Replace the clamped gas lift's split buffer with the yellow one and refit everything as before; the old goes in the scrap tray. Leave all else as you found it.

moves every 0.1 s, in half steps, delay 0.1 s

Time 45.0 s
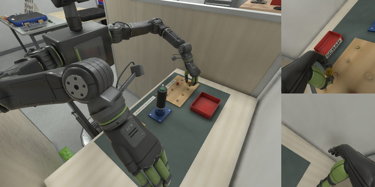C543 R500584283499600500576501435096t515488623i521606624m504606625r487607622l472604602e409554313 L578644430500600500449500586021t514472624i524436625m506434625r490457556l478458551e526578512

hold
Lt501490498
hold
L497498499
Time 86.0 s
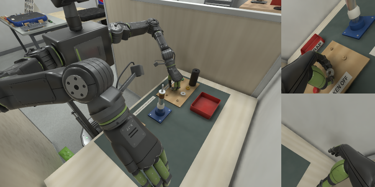C543 R500584283499600500576501435096t515488623i521606624m504606625r487607622l472604602e409554313 L552653429501600498449502586022t515473624i524436625m507435626r490459558l478458552e520581520

hold
Lt499497499i500501500m500502499
L497496499t501500500i500501500m500501500
L497494499t500502500i500498500m500498500
L498490501t500504500i500495500m500496500
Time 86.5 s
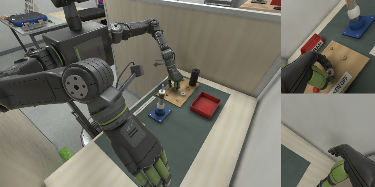C543 R500584283499600500576501435096t515488623i521606624m504606625r487607622l472604602e409554313 L552653429501600498449502586023t515474624i524436625m507434626r490459558l478458552e520581520

L498474501t500505500i500493500m500493500r500500502l500501502
L496454498t500503500i500495500m500495500l500502504
L491432487t500504500i500495500m500495500r500501506l500501503
L483422470l500500503
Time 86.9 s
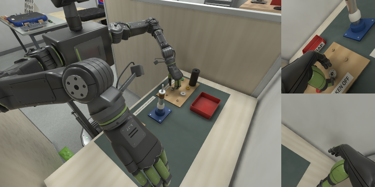C543 R500584283499600500576501435096t515488623i521606624m504606625r487607622l472604602e409554313 L552646429501600498448502586034t515478624i524429625m507428626r490459559l478460555e519579521

L472424449r500501504l500500503e524494470
L462434434i500499500l500500502e535494454
L458438427r500500502
L457440425r500500502l501500501
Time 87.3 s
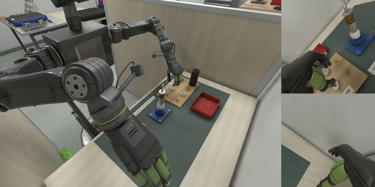C543 R500584283499600500576501435096t515488623i521606624m504606625r487607622l472604602e409554313 L546631417501600498448502586039t515480624i524427625m507426626r490460564l478460558e525578513

L455440427
L456440428
L458440427l500501501
L458440427
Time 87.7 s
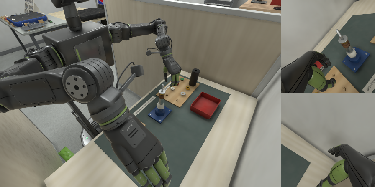C543 R500584283499600500576501435096t515488623i521606624m504606625r487607622l472604602e409554313 L537619401501600498448502586039t515481624i524427625m507426626r490460566l479460558e533577497

L458440427
L459442429
L461462432e511478414
L465486442e506484427
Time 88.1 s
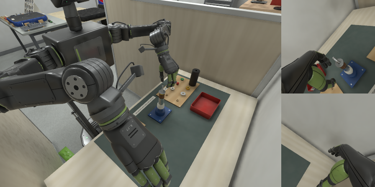C543 R500584282499600500576501435096t515488623i521606624m504606625r487607622l472604602e409554313 L530608388501600498448502586039t515481624i524427625m507426626r490460566l478461559e537574482

L478520466
L492544491
L499544503
L500526504t500495500i500504500m500506500
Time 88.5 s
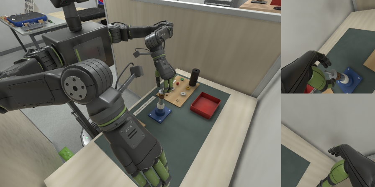C543 R500584282499600500576501435096t515488623i521606624m504606625r487607622l472604602e409554313 L526612379501600499448502586039t515481624i524427625m507426626r490460566l478461559e538575473

L499512503
L498506501i500504500m500506500
Lt500496500i500504500m500506499
Lt500501500i500504500m500501499
